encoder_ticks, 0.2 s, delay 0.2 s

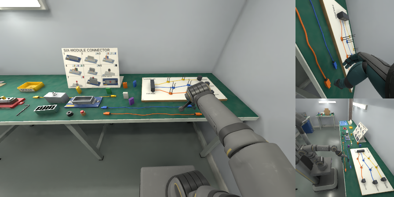R joints -10 -26 -13 123 -33 44 -1, 402 -102 88, 3 -47 -88, 100 7 0, 45, tips 13 11 104, 18 69 105, 4 68 105. Torso joints 275. Base. Camera 23 156 475, 75 -2 -66, -3 -100 0
1938,1756,1901,3444,1667,2548,2035,45,13,11,104,18,69,105,4,68,105,275,0,0,2048

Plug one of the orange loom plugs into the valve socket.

1978,1769,1867,3453,1644,2520,2040,46,12,11,105,18,69,105,4,68,105,275,0,0,2048
